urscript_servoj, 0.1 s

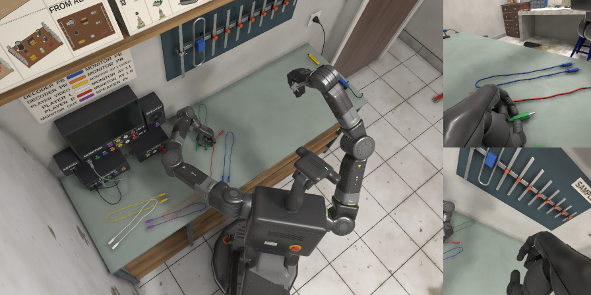R joints 149 -1 -71 45 -82 99 -155, 501 59 527, 0 0 -100, 87 50 0, 8, tips 18 31 106, 18 64 108, 7 43 74, -10 40 66, -22 39 60. L joints 79 62 -73 66 -55 96 114, 451 388 -4, -48 -11 -87, -22 98 0, 0, tips 18 -35 105, 19 -56 107, 7 -44 70, -10 -40 62, -21 -39 57. Torso joints 135. Base. Camera -344 288 1604, 45 1 -89, 15 -99 6
servoj([2.6080, -0.0106, -1.2391, 0.7864, -1.4398, 1.7242, -2.6977]) # right
rq_move(234) # right
set_thumb([0.018, 0.031, 0.106]) # right
set_index([0.018, 0.064, 0.108]) # right
set_middle([0.007, 0.043, 0.074]) # right
set_ring([-0.010, 0.040, 0.066]) # right
set_little([-0.022, 0.039, 0.060]) # right
servoj([1.3815, 1.0902, -1.2763, 1.1509, -0.9562, 1.6760, 1.9895]) # left
rq_move(255) # left
set_thumb([0.018, -0.035, 0.105]) # left
set_index([0.019, -0.056, 0.107]) # left
set_middle([0.007, -0.044, 0.070]) # left
set_ring([-0.010, -0.040, 0.062]) # left
set_little([-0.021, -0.039, 0.057]) # left
set_torso([0.135])
set_base([0.000, 0.000, 0.0000])

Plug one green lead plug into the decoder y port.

servoj([2.6081, -0.0093, -1.2388, 0.7881, -1.4395, 1.7243, -2.6971]) # right
rq_move(233) # right
set_little([-0.021, 0.039, 0.060]) # right
servoj([1.4045, 1.0879, -1.2700, 1.1448, -0.9560, 1.6989, 2.0047]) # left
set_thumb([0.018, -0.039, 0.104]) # left
set_index([0.019, -0.052, 0.105]) # left
set_middle([0.007, -0.044, 0.068]) # left
set_ring([-0.010, -0.040, 0.060]) # left
set_little([-0.020, -0.040, 0.055]) # left
set_base([0.000, 0.000, -0.0006])
